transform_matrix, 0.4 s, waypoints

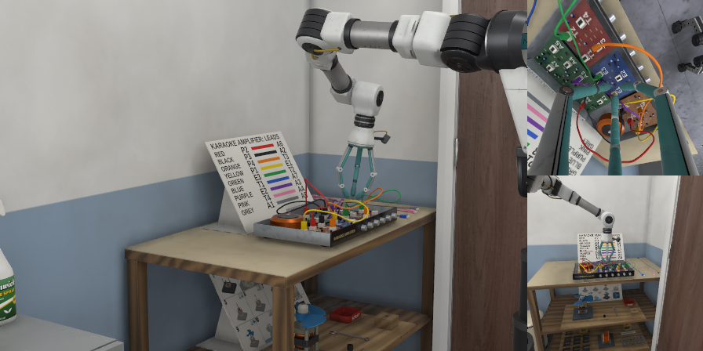R -215 -702 954, 4 -15 -99, 81 58 -5, 21, tips 0 -17 200, 15 9 200, -15 8 200. Base. Camera 1593 687 1345, -71 -69 -15, -70 72 0
matrix: -0.586 0.809 0.041 -0.215 0.798 0.585 -0.145 -0.702 -0.142 -0.052 -0.989 0.954; gripper: 0.021; thumb: 0.000 -0.017 0.200; index: 0.015 0.009 0.200; middle: -0.015 0.008 0.200
base: 0.000 0.000 0.000

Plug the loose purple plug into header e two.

matrix: -0.567 0.824 0.008 -0.214 0.823 0.566 -0.043 -0.718 -0.040 -0.018 -0.999 0.977; gripper: 0.022; middle: -0.015 0.009 0.200
